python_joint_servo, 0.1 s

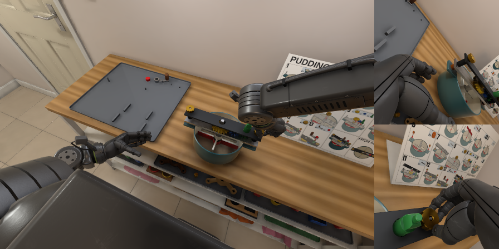R joints 119 7 -130 111 82 -77 144, 469 -65 158, 0 -1 -100, 70 -71 0, 7, tips 3 32 101, 21 54 105, 5 48 103, -9 35 48, -18 34 43. L joints -44 13 36 128 104 -58 30, 299 264 127, 29 -96 -3, -89 -29 36, 81, tips 13 10 103, 18 -89 104, 3 -90 105, -11 -90 102, -24 -88 86. Torso joints 778. Base. Camera 117 29 589, 54 24 -81, 41 -91 0
right.servo_j([2.074, 0.122, -2.276, 1.941, 1.439, -1.344, 2.521])
right.gripper.move(0.007)
right.move_thumb(0.003, 0.032, 0.101)
right.move_index(0.021, 0.054, 0.105)
right.move_middle(0.005, 0.048, 0.103)
right.move_ring(-0.009, 0.035, 0.048)
right.move_little(-0.018, 0.034, 0.043)
left.servo_j([-0.765, 0.234, 0.633, 2.238, 1.810, -1.012, 0.526])
left.gripper.move(0.081)
left.move_thumb(0.013, 0.010, 0.103)
left.move_index(0.018, -0.089, 0.104)
left.move_middle(0.003, -0.090, 0.105)
left.move_ring(-0.011, -0.090, 0.102)
left.move_little(-0.024, -0.088, 0.086)
torso.move(0.778)
base.move(0.000, 0.000, 0.000)

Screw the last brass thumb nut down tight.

right.servo_j([2.075, 0.125, -2.274, 1.941, 1.426, -1.331, 2.495])
right.gripper.move(0.018)
right.move_thumb(0.010, 0.023, 0.103)
right.move_index(0.021, 0.059, 0.105)
right.move_middle(0.006, 0.059, 0.104)
right.move_ring(-0.009, 0.035, 0.051)
right.move_little(-0.018, 0.033, 0.047)
left.servo_j([-0.763, 0.235, 0.633, 2.235, 1.811, -1.013, 0.525])
